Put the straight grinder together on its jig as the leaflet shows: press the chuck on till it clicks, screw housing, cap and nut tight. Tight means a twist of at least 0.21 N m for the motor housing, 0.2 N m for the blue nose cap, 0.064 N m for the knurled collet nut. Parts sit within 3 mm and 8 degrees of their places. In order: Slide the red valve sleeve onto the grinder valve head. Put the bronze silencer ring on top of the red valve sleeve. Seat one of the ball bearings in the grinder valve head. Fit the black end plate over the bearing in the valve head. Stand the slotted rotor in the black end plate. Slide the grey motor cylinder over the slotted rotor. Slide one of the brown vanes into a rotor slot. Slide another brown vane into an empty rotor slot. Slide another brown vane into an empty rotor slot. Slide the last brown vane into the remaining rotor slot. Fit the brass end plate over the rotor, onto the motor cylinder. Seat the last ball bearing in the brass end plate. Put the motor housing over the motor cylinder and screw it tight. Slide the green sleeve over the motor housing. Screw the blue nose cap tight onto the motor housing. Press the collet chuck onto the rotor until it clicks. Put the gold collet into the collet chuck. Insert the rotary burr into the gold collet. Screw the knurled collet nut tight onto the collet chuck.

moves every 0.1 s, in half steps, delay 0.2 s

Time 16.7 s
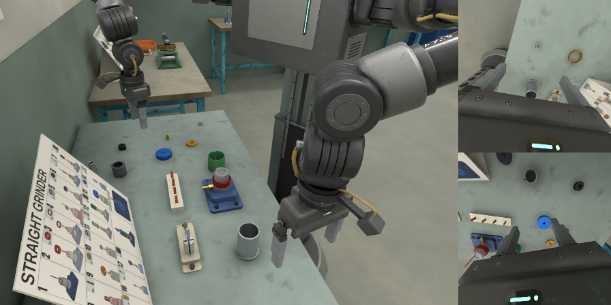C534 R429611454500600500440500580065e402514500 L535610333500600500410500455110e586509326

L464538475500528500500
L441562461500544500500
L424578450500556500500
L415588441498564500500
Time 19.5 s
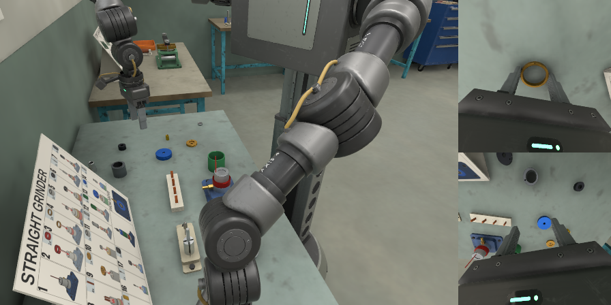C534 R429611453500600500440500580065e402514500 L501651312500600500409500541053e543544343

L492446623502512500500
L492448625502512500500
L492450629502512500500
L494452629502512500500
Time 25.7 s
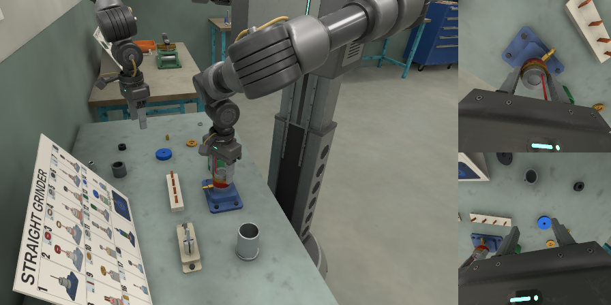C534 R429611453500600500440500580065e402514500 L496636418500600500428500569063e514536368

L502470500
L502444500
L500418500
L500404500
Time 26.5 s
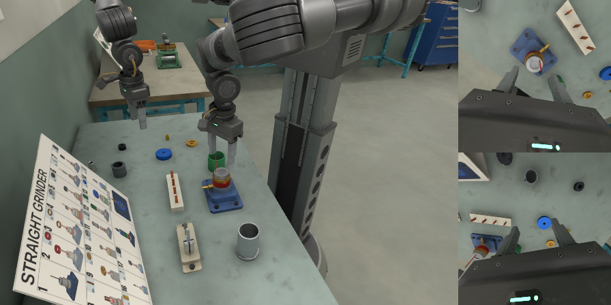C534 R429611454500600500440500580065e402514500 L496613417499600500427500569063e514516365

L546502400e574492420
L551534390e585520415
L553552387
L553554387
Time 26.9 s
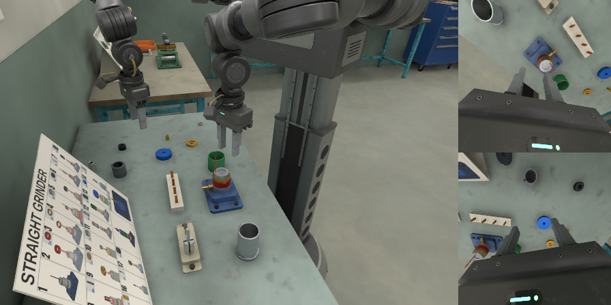C534 R429611454500600500440500580065e402514500 L503607402500600500427500569038e528512350

L551552390
L551552390
L551552390
L553552389e599522460
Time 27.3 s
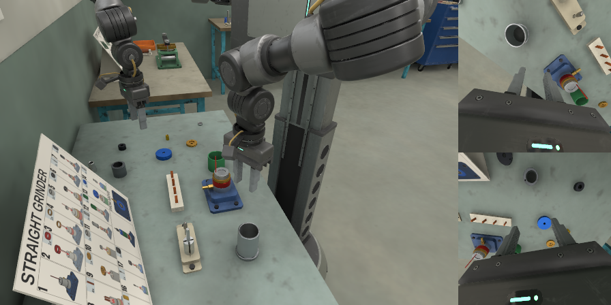C534 R429611453500600500440500580065e402514500 L513618379500600500428500569038e549520336

L551552390e594520468
L549552390e584522477
L551552390e583520481
L549550390e571524488
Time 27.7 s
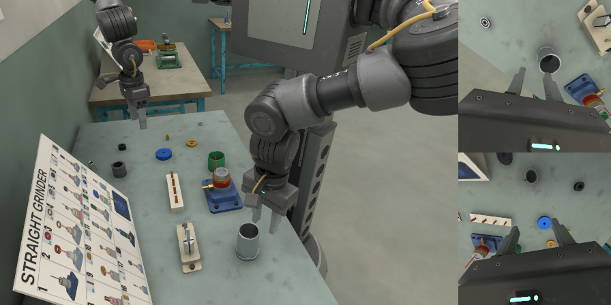C534 R429611453500600500440500580065e402514500 L524629356500600500428500569038e568524329

L552552392e570534492
L544548402e554534498
L533546431
L517538461
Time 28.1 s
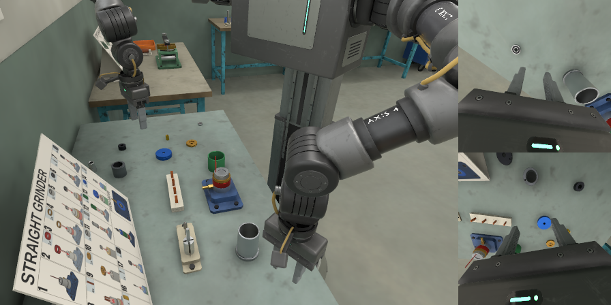C534 R429611453500600500440500580065e402514500 L534639334500600500427500569038e581531327

L507524485
hold
hold
hold
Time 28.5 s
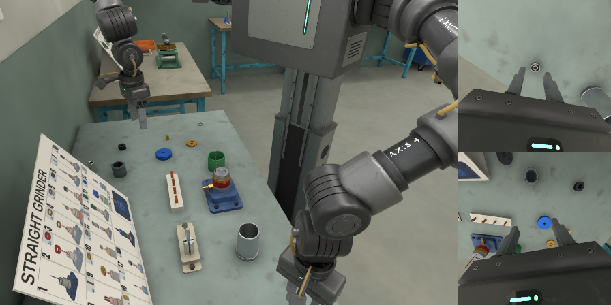C534 R429611453500600500440500580065e402514500 L537646327500600500428500569038e582534328

L502502500
L500514500
L498526500
L496532500
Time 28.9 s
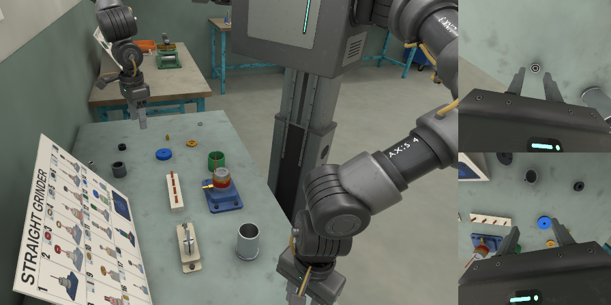C534 R429611453500600500440500580065e402514500 L537646327500600500427500569038e582534328

L498528498
L500518500
L500508500500500502480
hold
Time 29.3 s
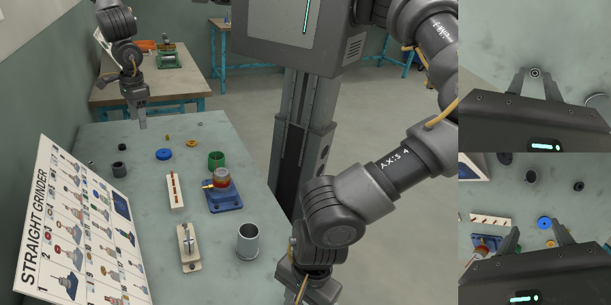C534 R429611453500600500440500580065e402514500 L537652327500600500427500569038e580538329

L500500500500500500500
hold
L498496502
L497480512
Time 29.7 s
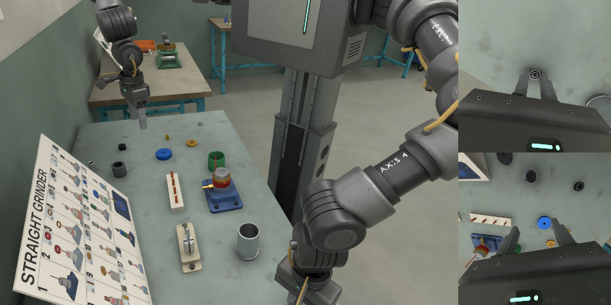C534 R429611453500600500440500580065e402514500 L537652327500600500428500569021e580539329

L494460531500502500496
L489450565500504500500
L484448598500506500500
L479448612500506500500e474476498
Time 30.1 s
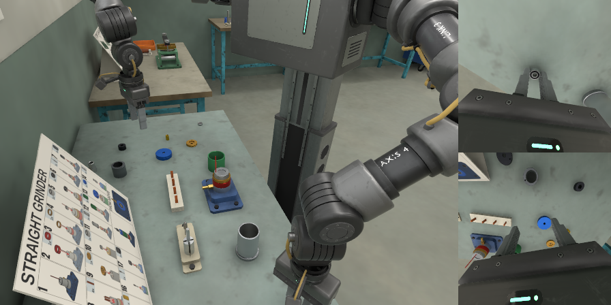C534 R429611453500600500440500580065e402514500 L536647331500600500428500569021e581535328

L477448616500506500500
L475450616502506498500
L473450617502506498500
L467448613502506498500
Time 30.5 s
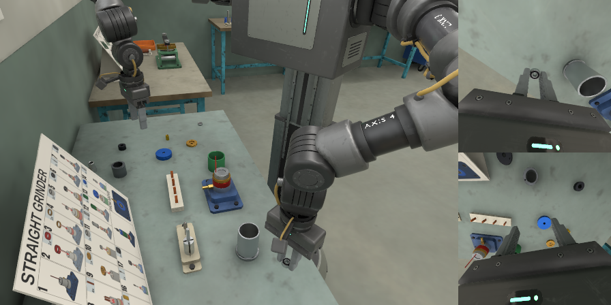C534 R429611453500600500440500580065e402514500 L532637353499600499431500572021e574531328

L459448612500506500500e394480531
L453448610500506500500e383476541
L446448605500506500500e380470552
L440448603502506498500
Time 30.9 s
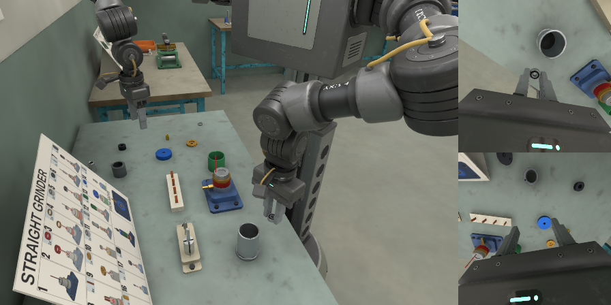C534 R429611453500600500440500580065e402514500 L525626376499600500434500575021e553527334

L436448597502506498500
L431448596500506500500e388444579
Re500498500 L427448594500506500500e395432589
L427452594500506500500e409440590
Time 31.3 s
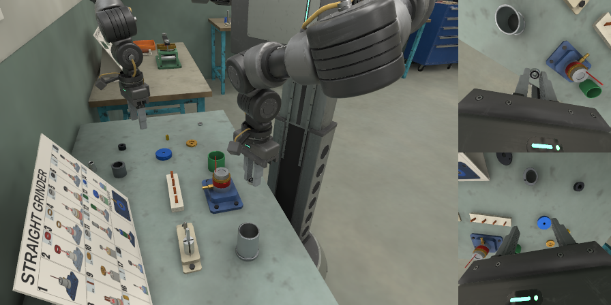C534 R429611453500600500440500580065e402514500 L512616396500600500437500578021e530519348

L431462590
L449498564500504500500
L471534536
L489556513
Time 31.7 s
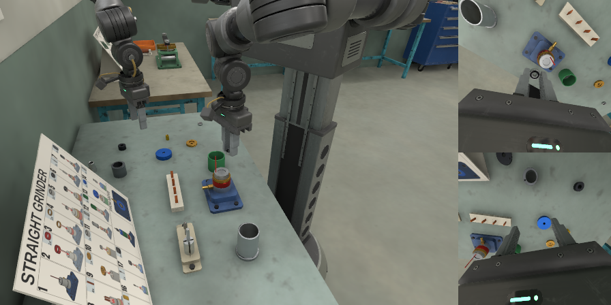C534 R429611454500600500440500580065e402514500 L498607415500600500440500580021e514512365

L498558502
L500554498
L502554500
L500550500e508550495
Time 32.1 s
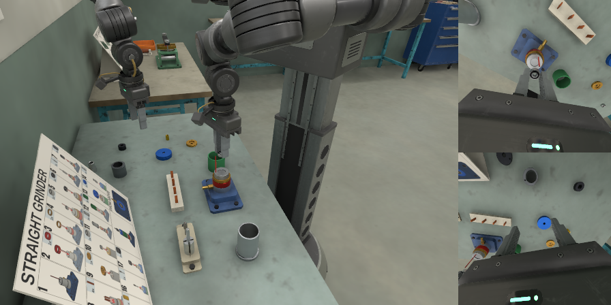C534 R429611453500600500440500580065e402514500 L496618418500600500441501581021e513522367

L500544500
L500526498
L502510500
hold
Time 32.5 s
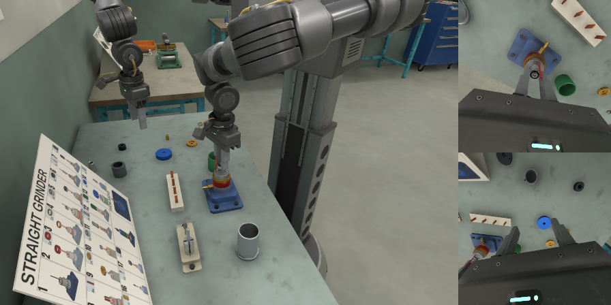C534 R429611454500600500440500580065e402514500 L496627418500600500441500581021e513530368

hold
hold
L500502500
L500506500
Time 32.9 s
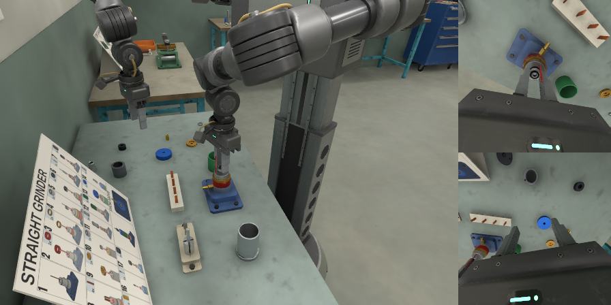C534 R429611454500600500440500580065e402514500 L496628418500600500441500581021e514530368

L502510500
L502510500
L500508500
L500504500
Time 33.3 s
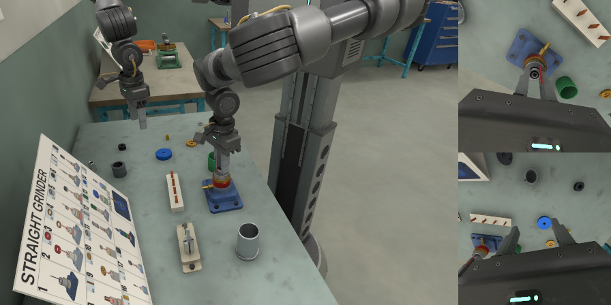C534 R429611453500600500440500580065e402514500 L496629418500600500441500581021e514531368

L500502500
hold
hold
R486518481496492504495 L500502500500500500510
R471538460493484509500 L500496500
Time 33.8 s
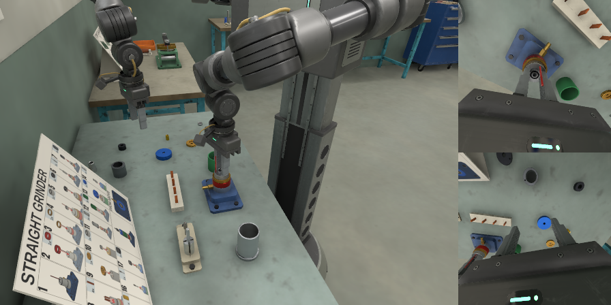C534 R429611453500600500440500580065e402514500 L496630418500600500441500581021e514532368

R455562437489474511500 L500472500
R444576422487466513500 L500444500
R437586413483462515500 L500416500
R437586411481462516500e511556467 L504400498
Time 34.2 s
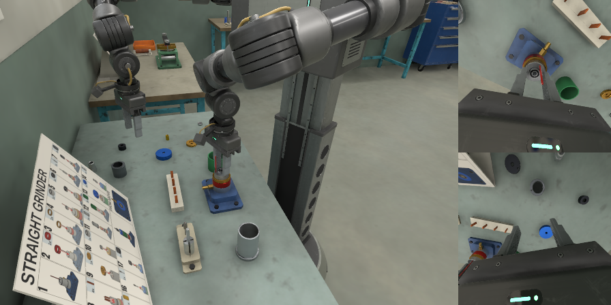C534 R423620444495600495430500572060e403522495 L496627418500600500441500581031e514528367

R439584413479464516500e513556467 L513396481500500500500e512398475
R443578416479466514500e516554469 L527408460e529392466
R454564431483472511500 L546440426e556420441
R466544451487478507500 L562476401
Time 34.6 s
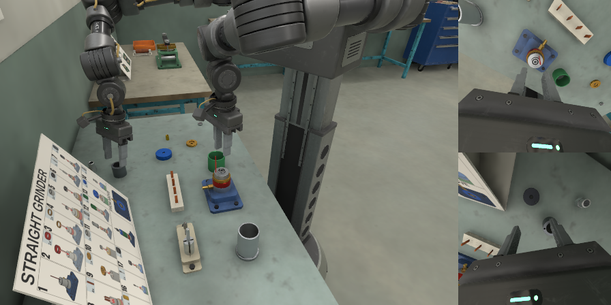C534 R410637427489597481414500552060e406533487 L497607415500600500441500581031e516509363

R484524473492488505500 L569506386
L573516382
L575520384
L573518386
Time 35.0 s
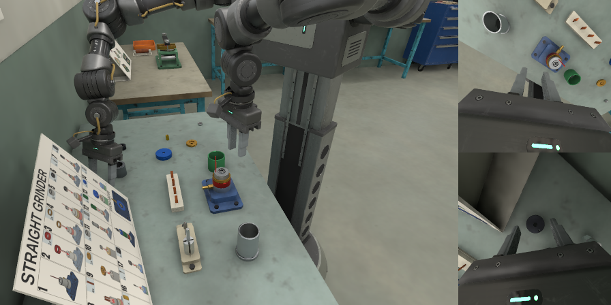C534 R404645418488595472408500540060e407538485 L509603396500600500441500581031e535506345

L571520388
L571520386
L573520386
L566518392
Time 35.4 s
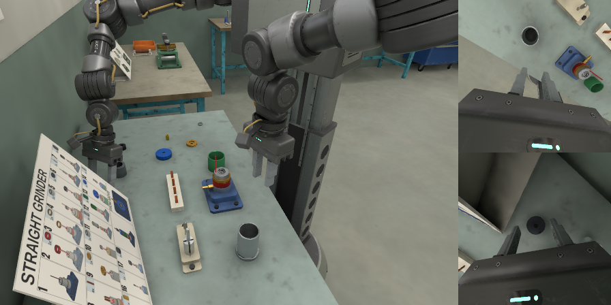C534 R405645418487595472408500540060e407538485 L524607373500600500441500581031e562509330

L555514413
L537508441
L518504469
L505502490
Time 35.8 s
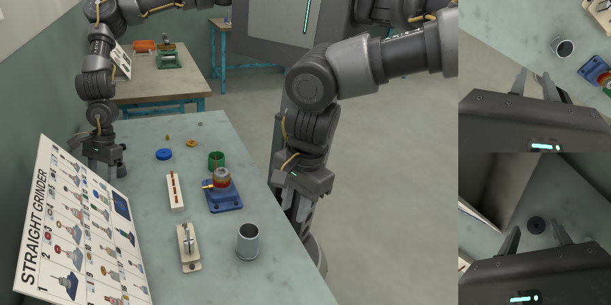C534 R405645418487595472408499540060e407538485 L536610353500600500441500581031e583511326

R498500500
hold
hold
R502514502
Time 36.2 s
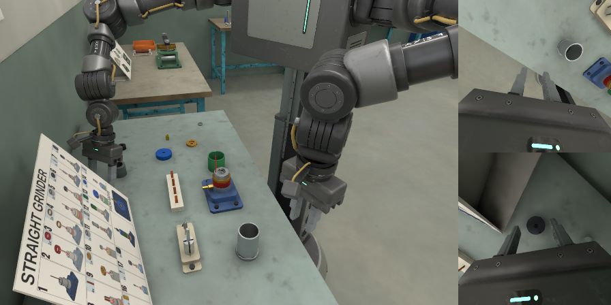C534 R404645418487595472408500540060e407538485 L538611350500600500441500581031e584511326

R502528506
R502536506
R500530502
R500520502
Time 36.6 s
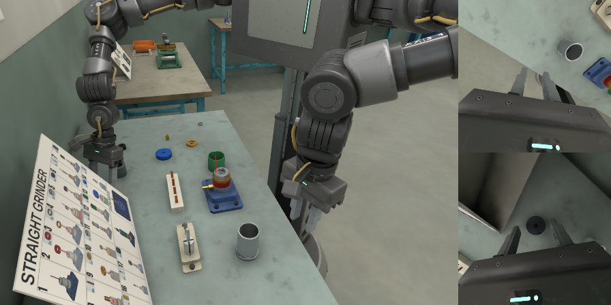C534 R405648419487595472408500540060e408541485 L538611350500600500441500581031e584511326

R500508502500500500479
R500502502
hold
R500500500
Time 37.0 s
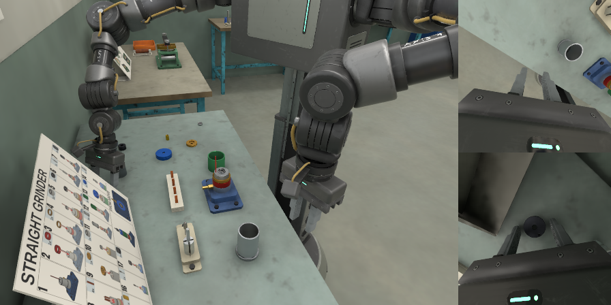C534 R405652419487595472408500540051e409543484 L538611350500600500441500581031e584511326

R502498500
R512480505500494500500
R527462514500484500500
R557450530500466500500
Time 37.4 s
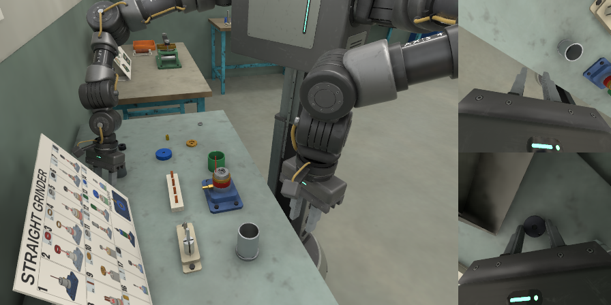C534 R406651419488595472408500539043e409542485 L537611350500600500441500581031e584511326

R588450541500450498500
R604452550500440498500
R611452553500436498500
R612452549500434500500e491480533
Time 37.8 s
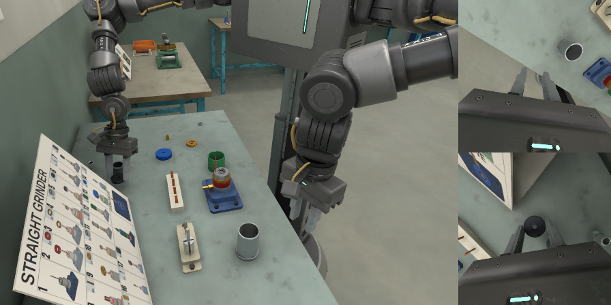C534 R421641427497595469400500509043e405534493 L538611350500600500441500581031e584511326

R614450541500434500500
R619448529500432500500
R620446515502430498500
R620446498502428498500
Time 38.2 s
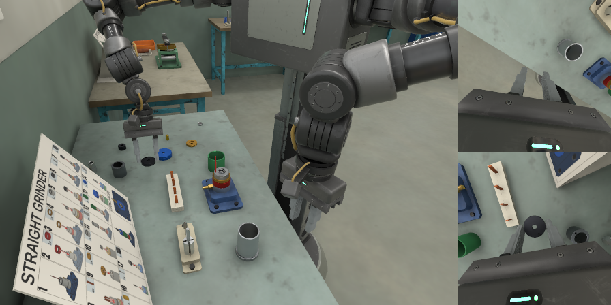C534 R444631435511595471407499464043e403530496 L538611350500600500441500581031e584512326

R617446483500428500500
R614450469500430500500
R611450457502434500500e542460374
R606450449502436500500e554454371
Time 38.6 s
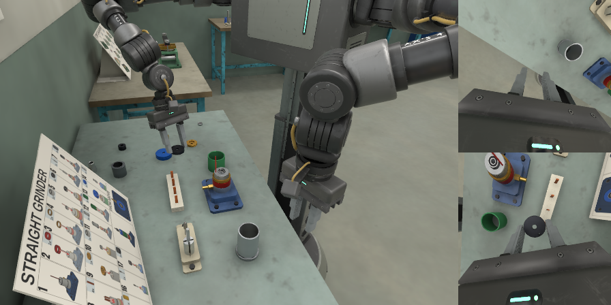C534 R467620433523595480435499424043e407524479 L538611350500600500441500581031e584512326

R604450444500436500500e566454374
R598458446500438500500e571460388
R590468451500444500500 L500498500
R560498467500462500500
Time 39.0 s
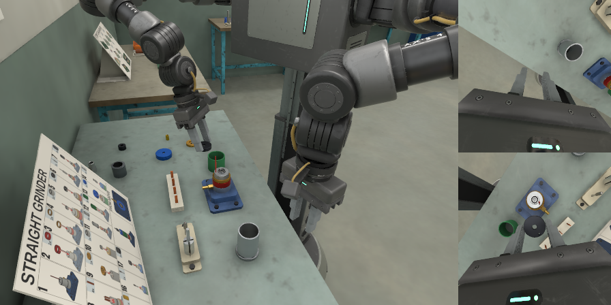C534 R488611422529595492475500403043e420515454 L538611350500600500441500581031e584511326

R529524484500482498500
R506526498
hold
hold
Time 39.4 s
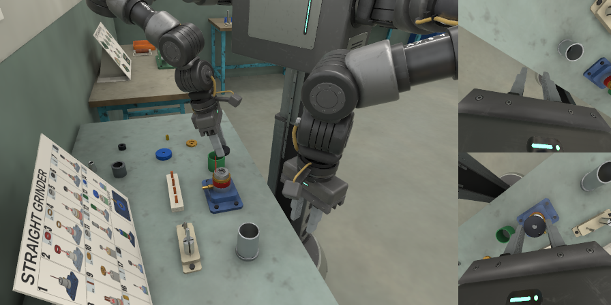C534 R496613417531595498492501400043e427517445 L538611350500600500441500581031e584511326

hold
hold
hold
R498500500
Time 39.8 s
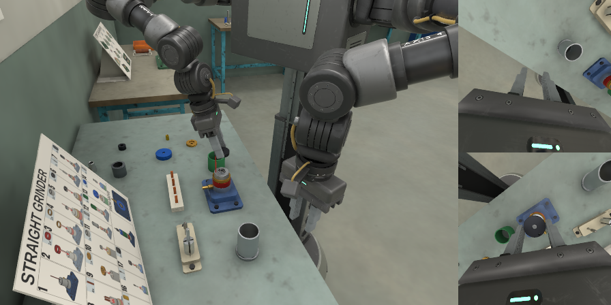C534 R496613418531595498492500400043e427517445 L538611350500600500441500581031e584511326

R498502502
R498506502
R500508500
R500506500
